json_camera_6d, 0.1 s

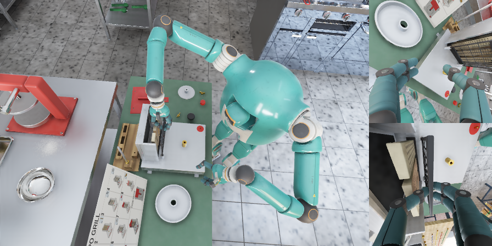R -106 20 1015, 8 67 74, 100 -2 -9, 2, tips 0 -9 145, 12 9 146, -12 9 146. L 82 236 962, -64 16 75, -43 -89 -17, 50, tips 0 34 146, 12 -33 147, -12 -33 147. Base. Camera 1174, 5 -48 -88
{"right": {"position": [-0.106, 0.020, 1.015], "rotation": [0.044, -0.742, 0.669, 0.996, -0.018, -0.086], "gripper": 0.002, "thumb": [0.000, -0.009, 0.145], "index": [0.012, 0.009, 0.146], "middle": [-0.012, 0.009, 0.146]}, "left": {"position": [0.082, 0.236, 0.962], "rotation": [-0.639, 0.427, -0.640, -0.425, -0.889, -0.168], "gripper": 0.050, "thumb": [0.000, 0.034, 0.146], "index": [0.012, -0.033, 0.147], "middle": [-0.012, -0.033, 0.147]}, "base": [0.000, 0.000, 0.000]}

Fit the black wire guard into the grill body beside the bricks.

{"right": {"position": [-0.106, 0.020, 1.015], "rotation": [0.045, -0.742, 0.669, 0.996, -0.018, -0.086], "gripper": 0.005, "thumb": [0.000, -0.012, 0.145], "index": [0.012, 0.012, 0.146], "middle": [-0.012, 0.011, 0.146]}, "left": {"position": [0.082, 0.236, 0.962], "rotation": [-0.639, 0.427, -0.640, -0.425, -0.889, -0.168], "gripper": 0.050, "thumb": [0.000, 0.034, 0.146], "index": [0.012, -0.033, 0.147], "middle": [-0.012, -0.033, 0.147]}, "base": [0.000, 0.000, 0.000]}
